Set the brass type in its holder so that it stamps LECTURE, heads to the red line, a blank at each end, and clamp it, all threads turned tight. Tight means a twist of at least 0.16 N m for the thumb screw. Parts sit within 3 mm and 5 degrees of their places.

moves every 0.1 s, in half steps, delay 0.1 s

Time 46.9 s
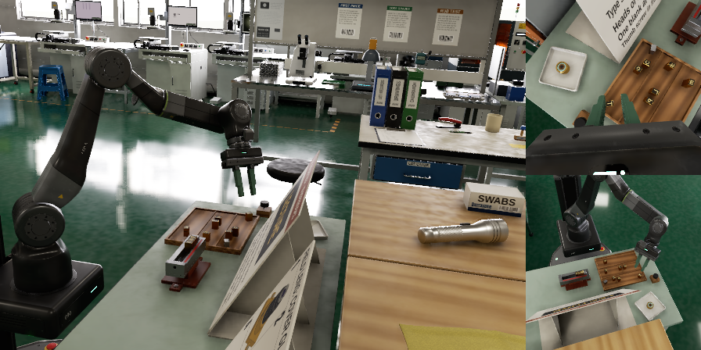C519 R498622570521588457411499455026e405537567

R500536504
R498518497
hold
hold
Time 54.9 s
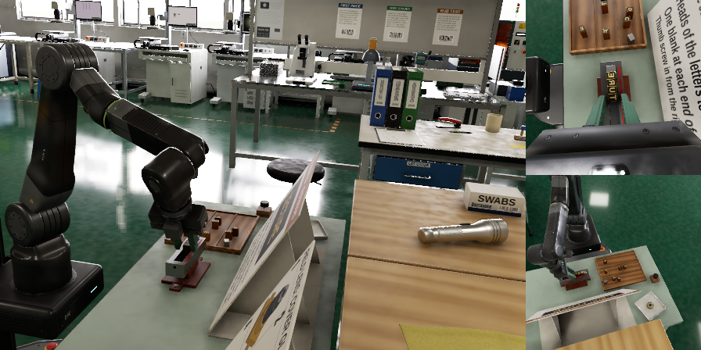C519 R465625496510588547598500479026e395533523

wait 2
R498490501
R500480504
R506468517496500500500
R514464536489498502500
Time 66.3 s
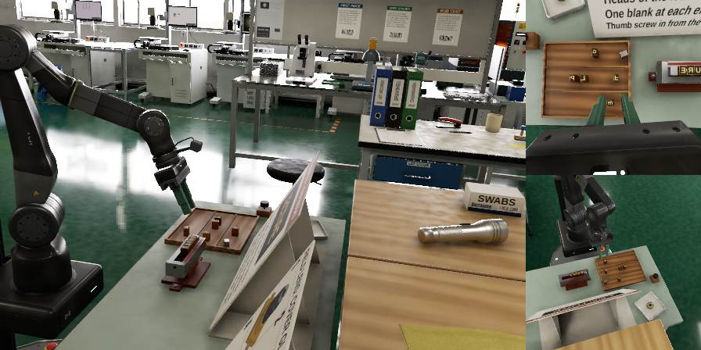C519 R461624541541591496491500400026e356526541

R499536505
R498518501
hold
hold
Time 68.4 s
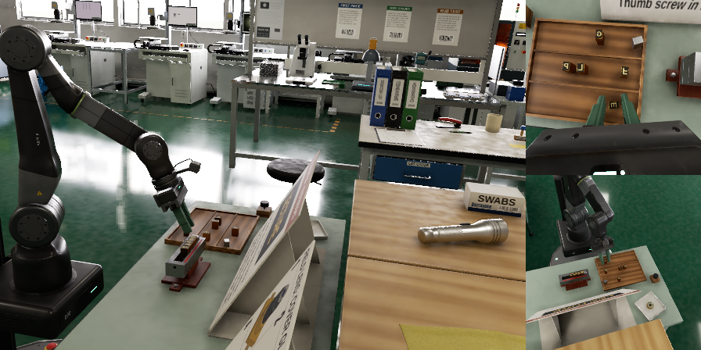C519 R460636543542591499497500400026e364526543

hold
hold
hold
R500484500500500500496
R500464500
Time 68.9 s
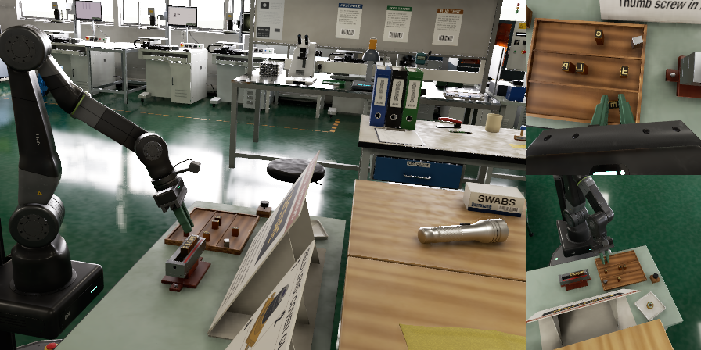C519 R460636542542591499497500400016e364526543

R500436493500506500500
R501420483500516500500
R504428453500542500500
R508450420500568500500
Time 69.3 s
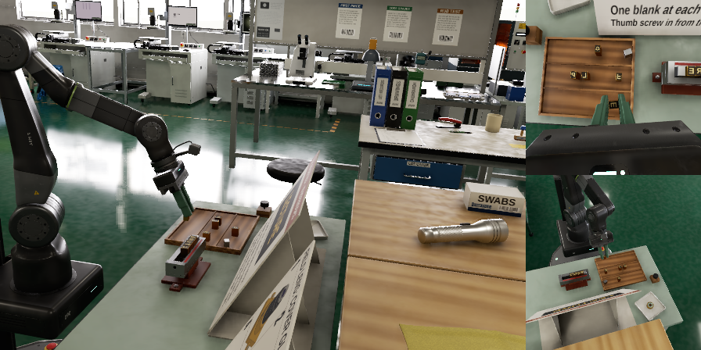C519 R461622540542591496488501401016e356526541

R509476403500582500500
R509494399498586501500
R507500400498588501500
R506502401498590501500
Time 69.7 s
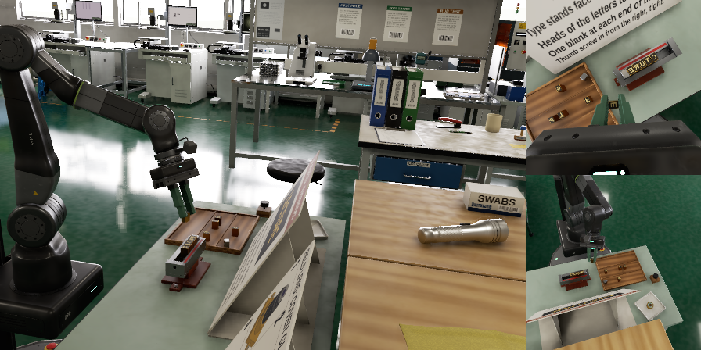C519 R462618520531591474435501424016e359526542

R504502402498590501500
R503502405498588501500
R504502409498586501500
R502502415498580501500
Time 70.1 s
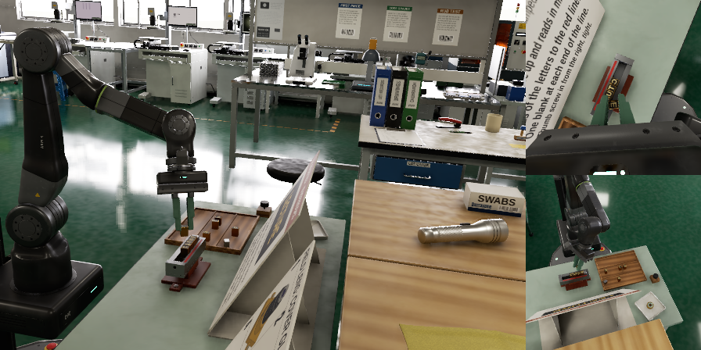C519 R463618499508591460402500480016e375526542

R501502436498562501500
R500502461497540499500
R499500482497520499500
hold
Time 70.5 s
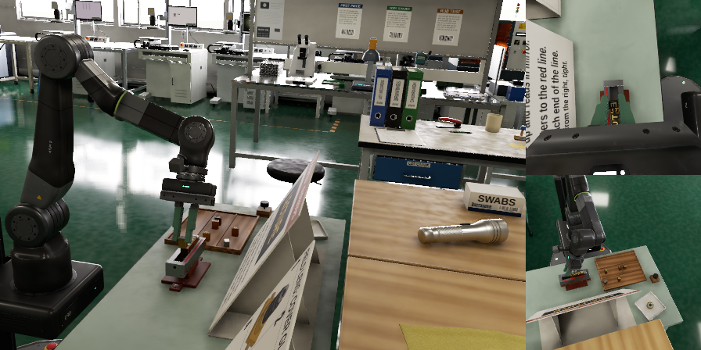C519 R464618487492591459402500519016e388529539

hold
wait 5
R495508499
R495518499
R496520498
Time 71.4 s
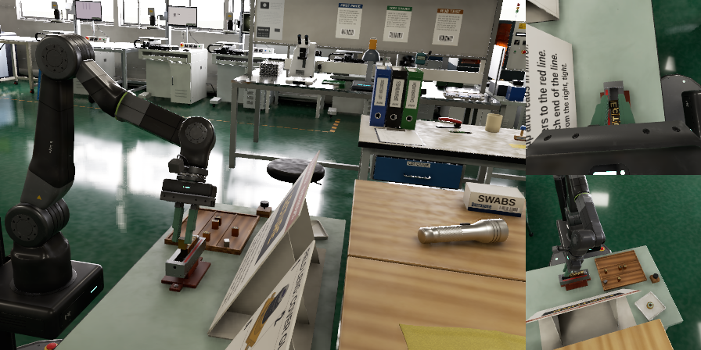C519 R463619487491591459402500520016e389529539

R499518498
R498516501
R498514501
R499512503
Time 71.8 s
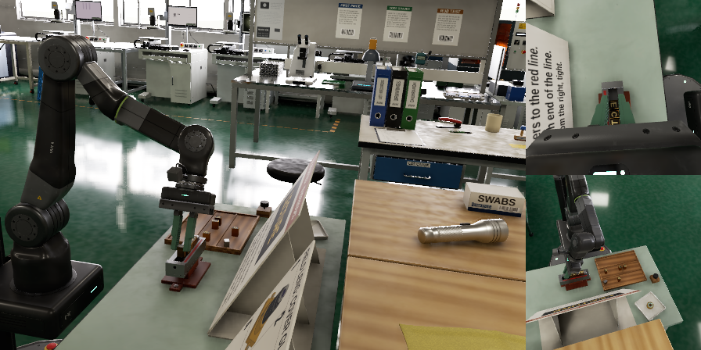C519 R463623487491591459402500521016e390530538

R498512504
R499506505
R500502507500500500510
R500500507
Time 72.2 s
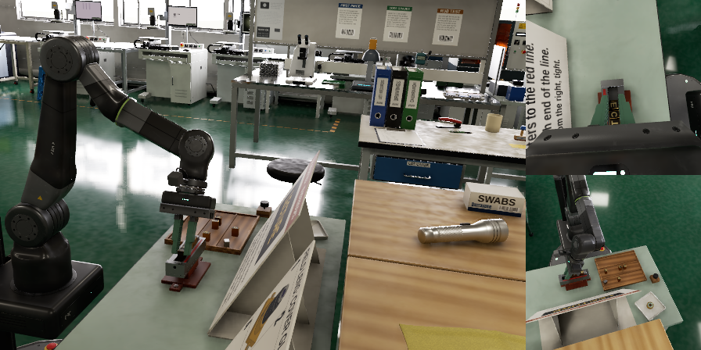C519 R463625487492591459402500520016e391530538

hold
hold
hold
hold
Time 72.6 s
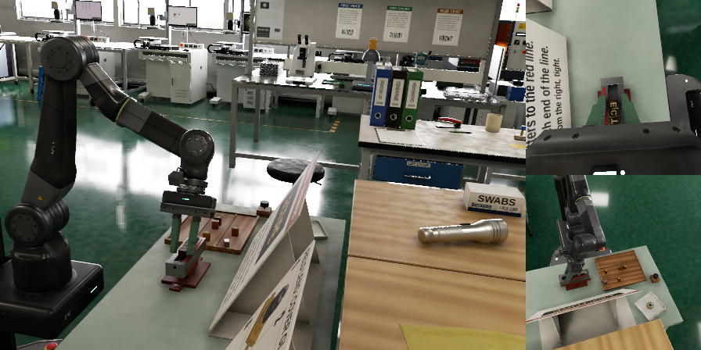C519 R463626488492591459402500520026e391530538

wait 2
R497488499
R499476505503500501500
R503468528511498498500
R511466557521498497500
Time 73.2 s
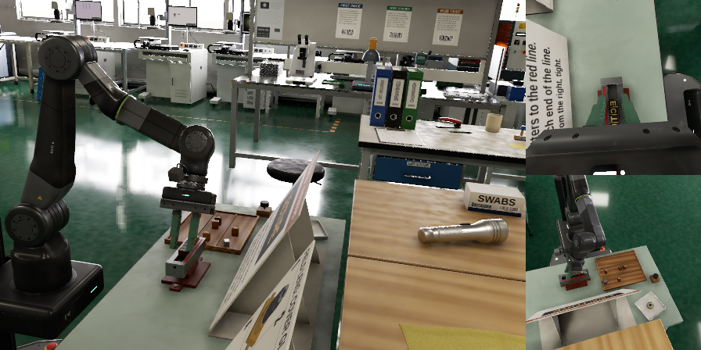C519 R463623489491591460402500520026e390530539

R515478591535496495500
R520494614545496494500
R523500627549496492500
R524498628549496492500
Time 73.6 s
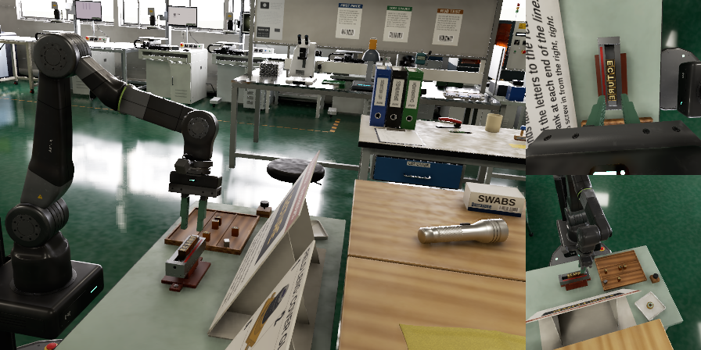C519 R467619509496599485402499518026e386529541

R524498628550494493500
R523498627551494492500
R523500627551494492500
R521504620549496492500
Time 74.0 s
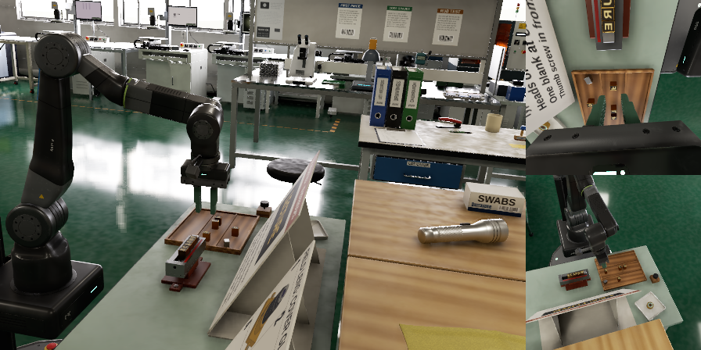C519 R472619536502598520401499513026e386528542

R518528596538498493500
R511552565527498495500
R503554533515498498500
R501540509
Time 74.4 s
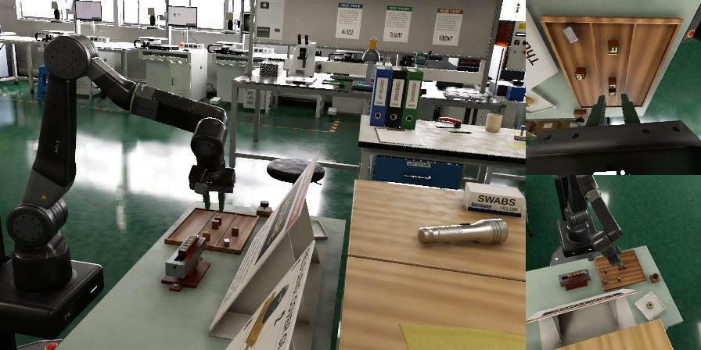C519 R476626554505590543401500511026e391530543

R498520501
hold
R497500499
hold
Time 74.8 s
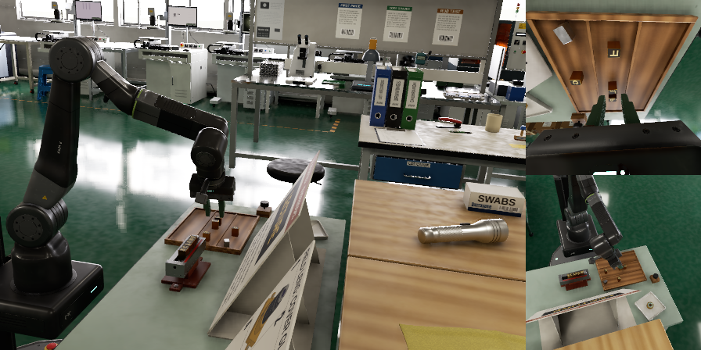C519 R476630555505590544401500510026e394530543

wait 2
R499512498500502500500
R501524497
R499528498
R500524500
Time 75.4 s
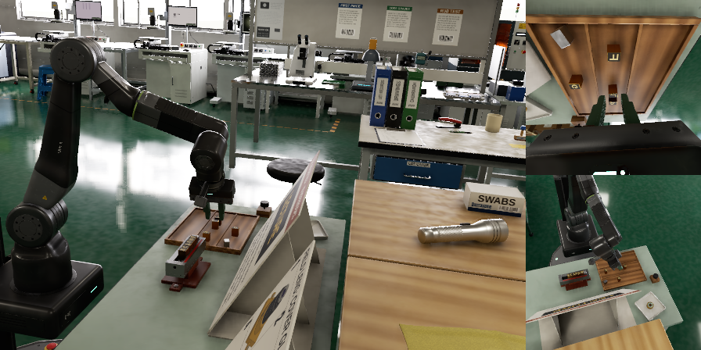C519 R476633554505590544401500511026e395531543

R500514500
hold
hold
R497498499500500500486
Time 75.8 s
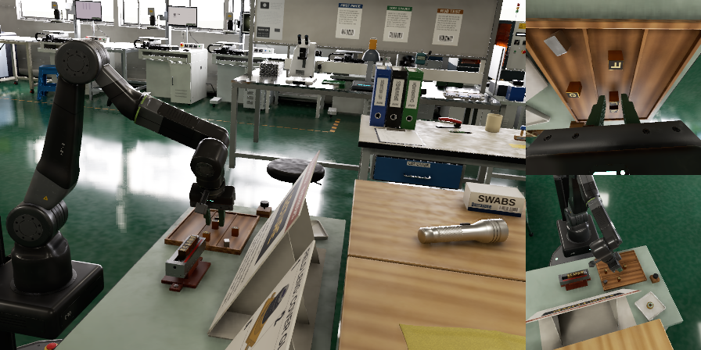C519 R476636554505590544401500511026e397531543

hold
hold
hold
hold
hold
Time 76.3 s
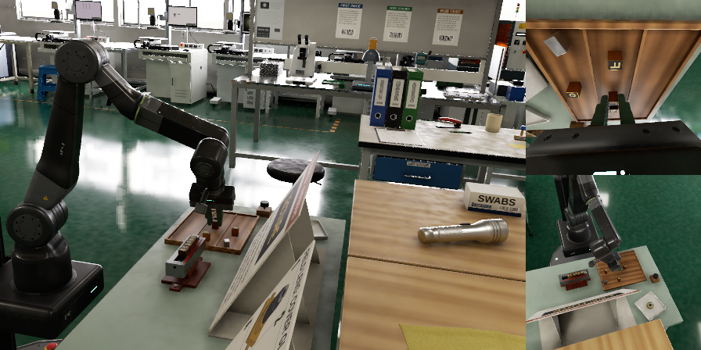C519 R476636554505590544401500511016e397531543

hold
R498498501500500500496
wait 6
R499486498
R499468498
R498442497
R496424489
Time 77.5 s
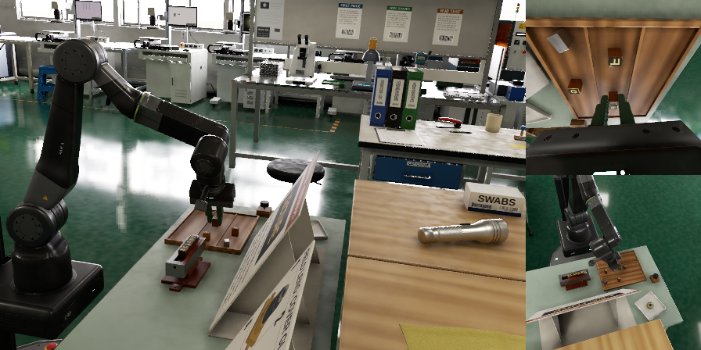C519 R476633554505590544401500511016e395531543

R491426461500502500500
R485444432500504500500
R482468408
R480490397500504500500
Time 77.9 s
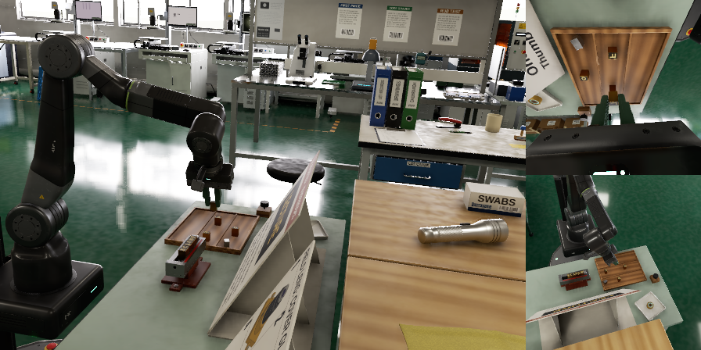C519 R474619546506590544401500513016e388529541

R481500395500504500500
R478500394500504500500
R478500394500504500500
R478500394498504501500
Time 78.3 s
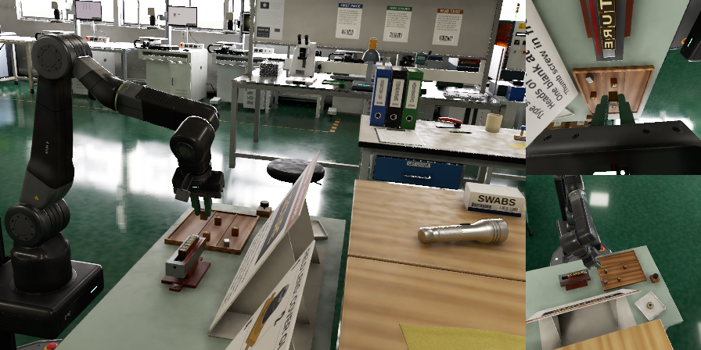C519 R470618524507589545401500516016e388529535

R478500394498504501500
R479500396498504501500
R480500397500504500500
R481500406500504500500
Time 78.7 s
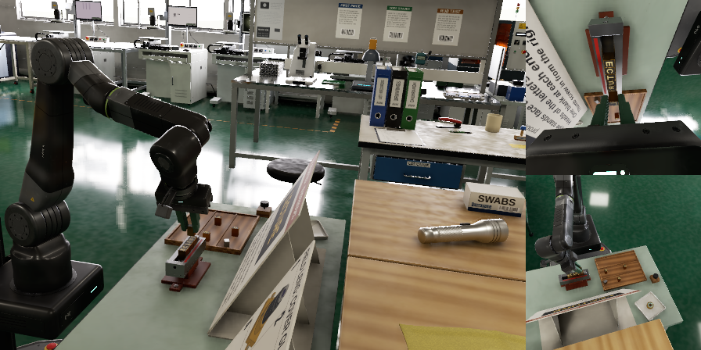C519 R466618501508589544402500519016e391531528

R485500432
R491500459
R496498481
R497500495
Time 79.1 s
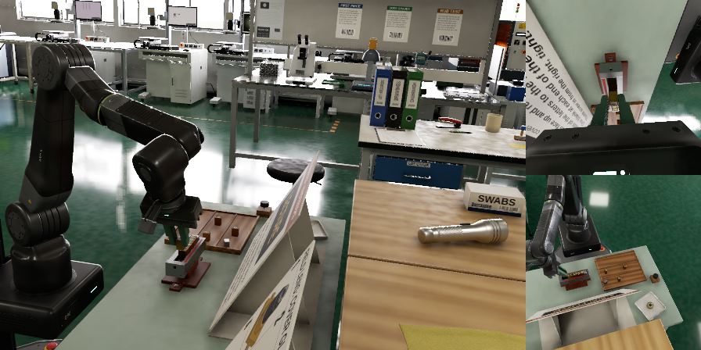C519 R463618486509589544402500520016e394533521

hold
hold
R499498503500502500500
hold
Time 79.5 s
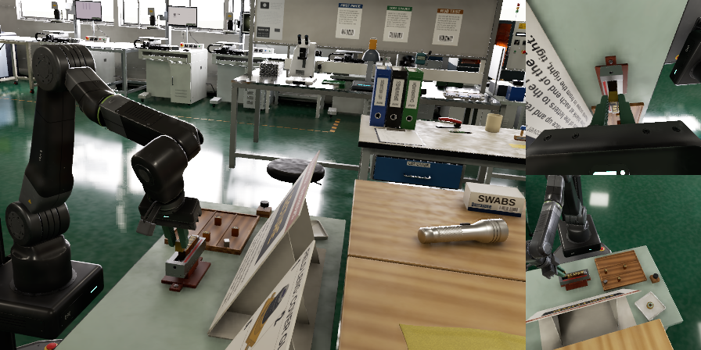C519 R463618485509589544402500521016e395533520

R498504501
R499512503497500499500
R499518503
R499518503
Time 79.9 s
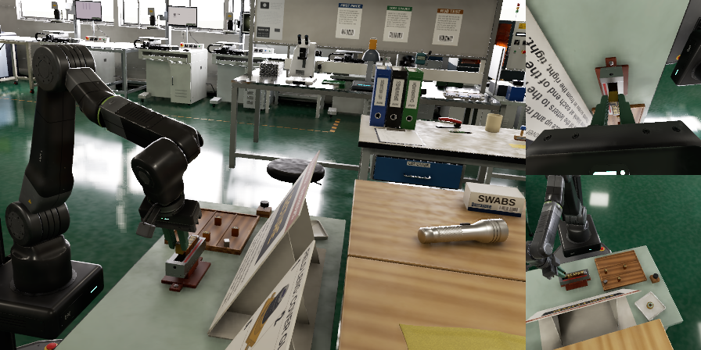C519 R463620485509590543402500521016e395533520

R500518500
R498516501
R498512501
R499510503
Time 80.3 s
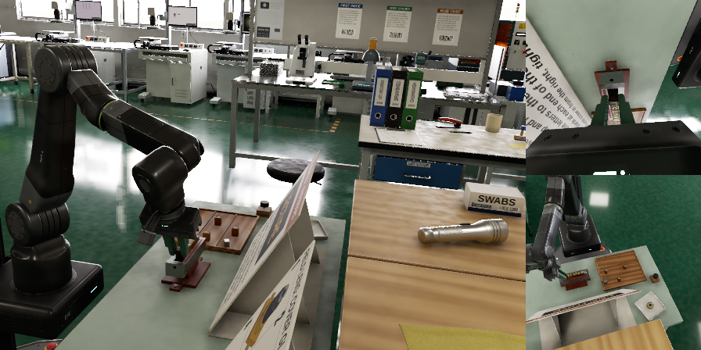C519 R463624485509590543402500521016e396534520

R500506504
R500504507
R500502507500500500510
hold
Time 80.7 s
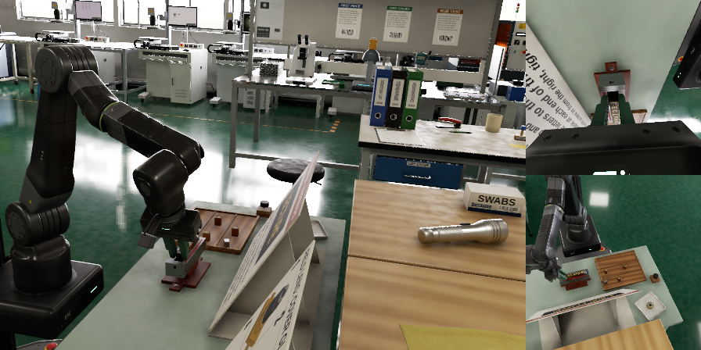C519 R463625486509590543402500521016e396534520

hold
hold
hold
hold
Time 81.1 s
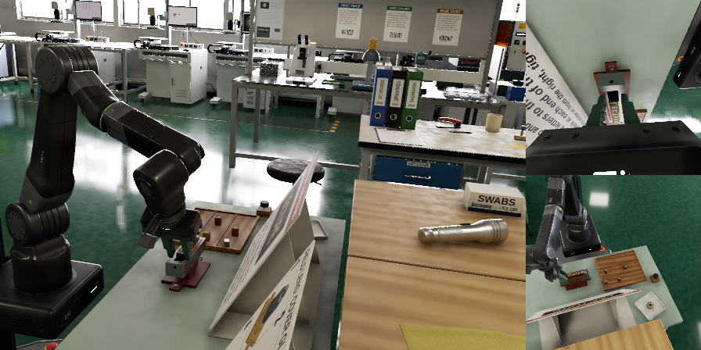C519 R463626486509590543402500521026e396534520

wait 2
R498488501
R499478503500498500500
R503468512497486499500
R510464524492470498500
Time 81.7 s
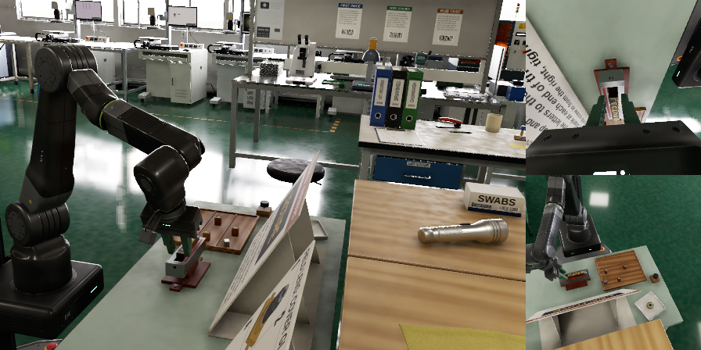C519 R463623486509590543402500520026e396534520

R518474541487450498500
R523492554485434498500
R526502559483424499500
R526502559482422497500
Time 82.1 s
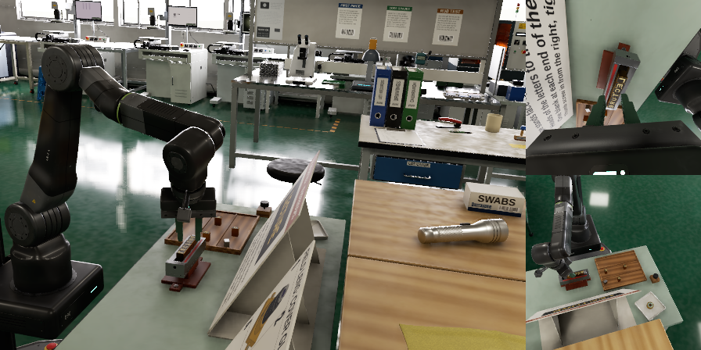C519 R467619495494594535402501479026e398533525

R531500559483424491500
R531500559486424488500
R531500559487424487500
R533500559487424487500
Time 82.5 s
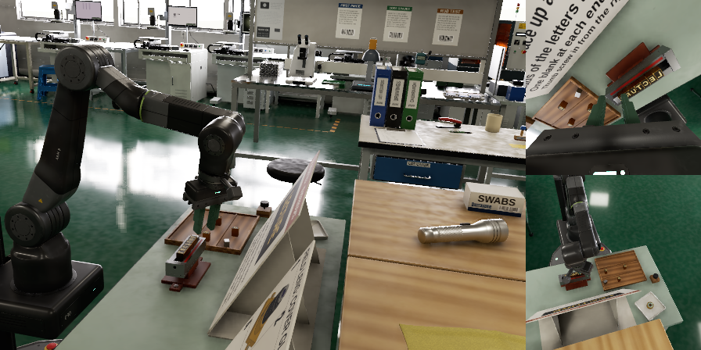C519 R474619508485598516429501429026e402534533

R535498558491424485500
R536500560494424483500
R536506560496424481500
R535516558498428480500
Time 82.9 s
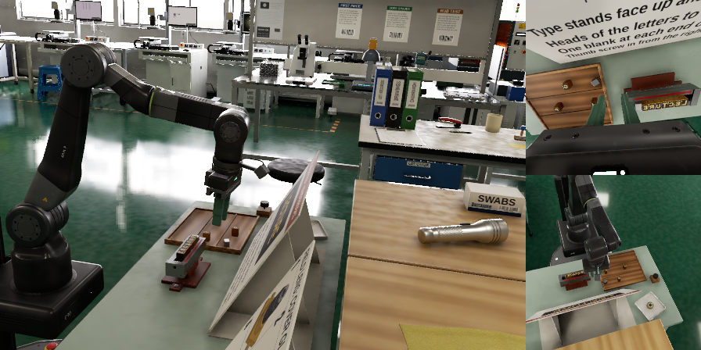C519 R482620520491600503479501402026e402533540

R526538543498446485500
R514556527499466491500
R506552513500484496500
R500532504
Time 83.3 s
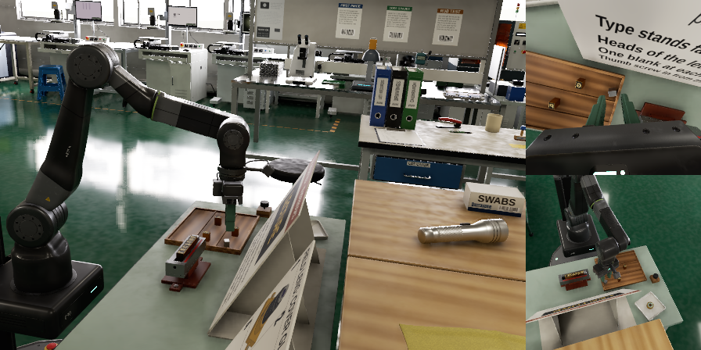C519 R487629529500600500514500401026e403534543

R498514501
hold
hold
hold
R495510499501498502500
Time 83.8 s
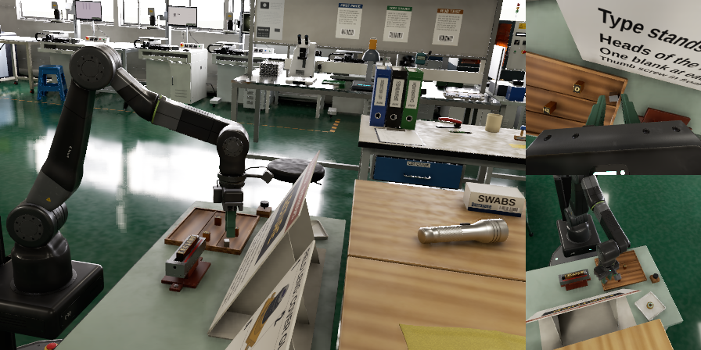C519 R487632529500600500515500401026e404534544

R493522500
R495526499
R497518499
R497510499
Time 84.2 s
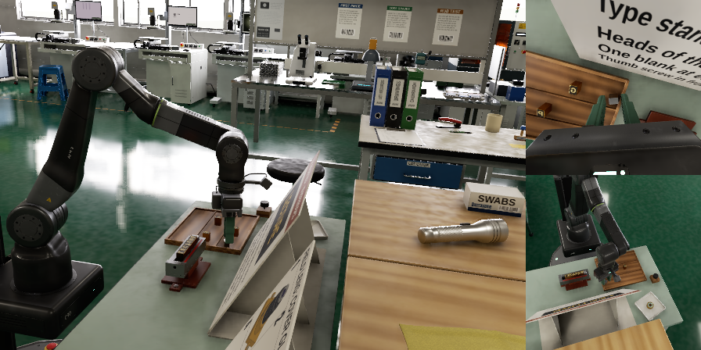C519 R487636529499600500516500401026e406535544

hold
hold
R498498501502500499486
hold
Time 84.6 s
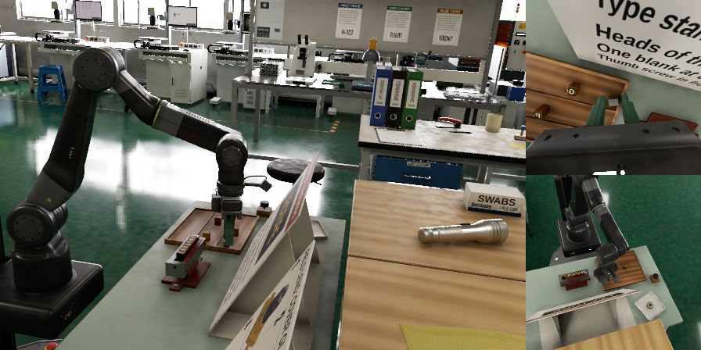C519 R487637529499600500516500401026e406535544

hold
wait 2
R499498498500500500496
hold
hold
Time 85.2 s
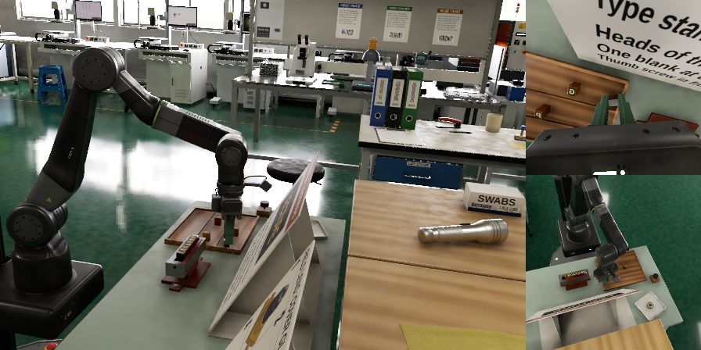C519 R487637529500600501516501401016e406535543

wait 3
R498484501
R497466499
R496440498499504498500
R494422490500512500500
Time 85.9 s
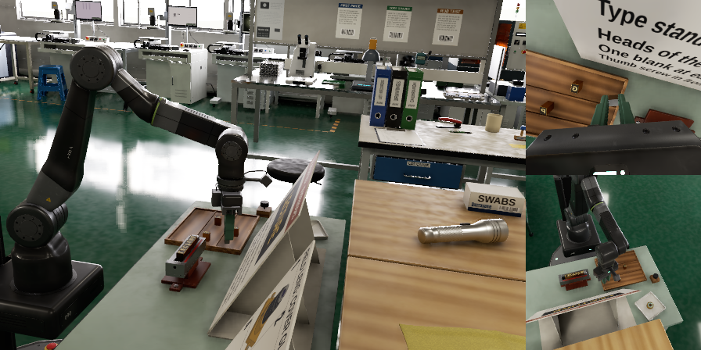C519 R487632529500600501515501401016e405535543

R481426469500536500500
R471446445500562500500
R464470433500576500500
R463488431499582503500
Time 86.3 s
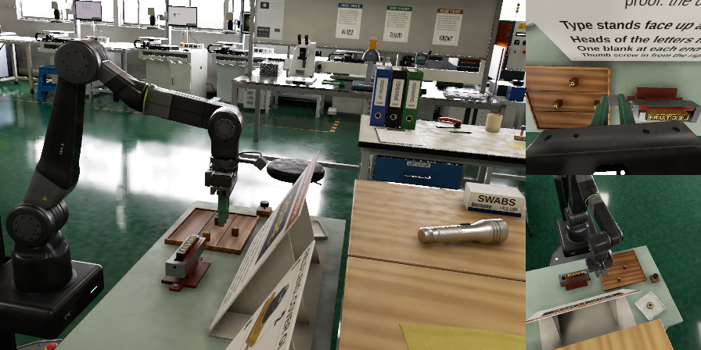C519 R483619520501600501483501402016e397532541

R462496429499582503500
R462500429500582500500
R462500429500584500500
R463498431498584501500
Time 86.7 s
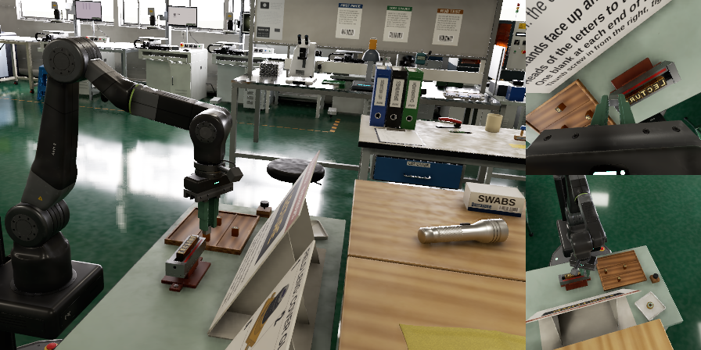C519 R475618506500600501429501429016e393530537

R463498431498582501500
R463500431498582501500
R464500433500580500500
R466500439500574500500
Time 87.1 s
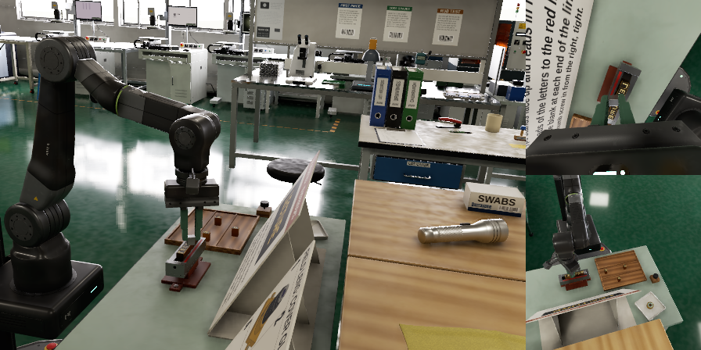C519 R467618491500600501401500484016e391530534

R472498454498556501500
R482498471498534501500
R493498488500516500500
R498500497500506500500
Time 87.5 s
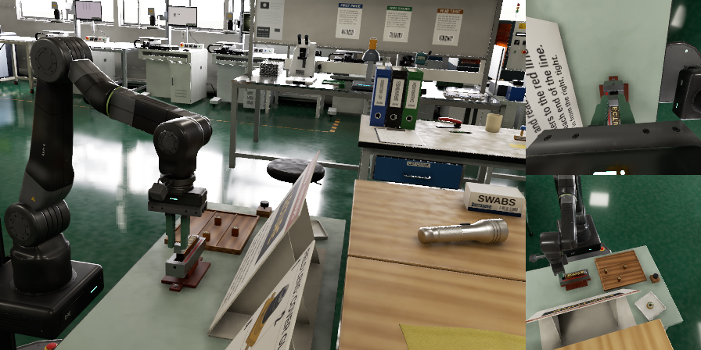C519 R462618482500600501402500519016e390530531

hold
hold
R498506504
R497516507
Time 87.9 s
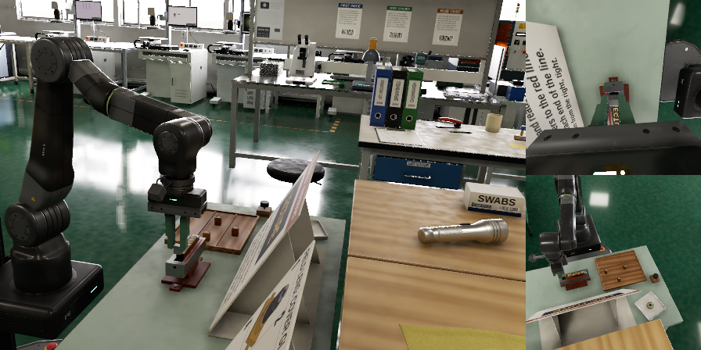C519 R462619482500600501402500521016e390530531

R498516508
R500512507499500498500
R500510504
R498512501
